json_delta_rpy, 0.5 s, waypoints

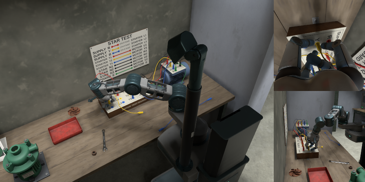R 643 281 853, 28 -32 -91, 61 -67 42, 0, tips 0 -35 157, 19 0 156, 0 -24 98, -20 0 157. Base. Camera -532 624 2006, 67 -32 -67, -49 -87 -7

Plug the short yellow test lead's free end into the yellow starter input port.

{"arm": {"position": {"x": -2.8, "y": 3.0, "z": 26.0}, "rotation": {"roll": -0.5, "pitch": 6.0, "yaw": 11.9}, "thumb": {"thumb_x": 0.0, "thumb_y": -0.1, "thumb_z": 0.0}, "index": {"index_x": 1.2, "index_y": 0.0, "index_z": 1.4}, "middle": {"middle_x": 0.0, "middle_y": -0.2, "middle_z": -0.2}, "ring": {"ring_x": 0.2, "ring_y": 0.0, "ring_z": -0.2}}}
